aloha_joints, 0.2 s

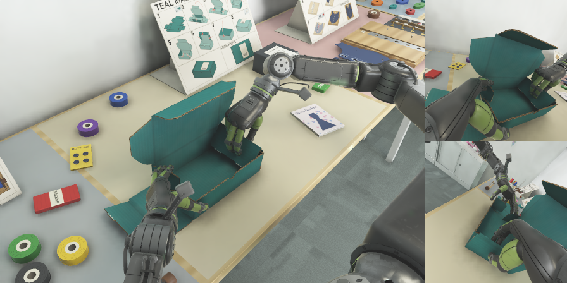R joints 82 37 -78 86 117 -64 -50, 492 -59 50, -1 16 -99, -3 99 16, 22, tips 15 29 123, 23 66 125, 6 66 124, -10 41 60, -22 40 55. L joints 48 72 -59 123 71 -22 66, 458 143 61, 6 -82 -57, -99 1 -12, 96, tips 13 4 123, 23 -119 118, 10 -133 117, -9 -117 119, -21 -39 59. Torso joints 249. Base. Camera 26 482 669, 56 -52 -65, -67 -74 2
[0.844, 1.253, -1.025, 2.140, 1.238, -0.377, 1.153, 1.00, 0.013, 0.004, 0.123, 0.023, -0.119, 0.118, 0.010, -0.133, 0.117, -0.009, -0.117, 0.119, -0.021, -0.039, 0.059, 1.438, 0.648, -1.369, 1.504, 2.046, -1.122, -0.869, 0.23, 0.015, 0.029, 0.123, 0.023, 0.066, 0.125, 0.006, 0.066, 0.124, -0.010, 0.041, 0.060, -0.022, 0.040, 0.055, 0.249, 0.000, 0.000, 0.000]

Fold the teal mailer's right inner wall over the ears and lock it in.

[0.856, 1.241, -1.037, 2.127, 1.285, -0.415, 1.141, 1.00, 0.009, 0.022, 0.119, 0.023, -0.120, 0.118, 0.003, -0.128, 0.120, -0.009, -0.117, 0.119, -0.021, -0.039, 0.059, 1.436, 0.647, -1.371, 1.503, 2.046, -1.120, -0.871, 0.08, 0.015, 0.031, 0.123, 0.023, 0.065, 0.125, 0.006, 0.067, 0.124, -0.010, 0.041, 0.058, -0.021, 0.041, 0.054, 0.248, 0.000, 0.000, 0.001]
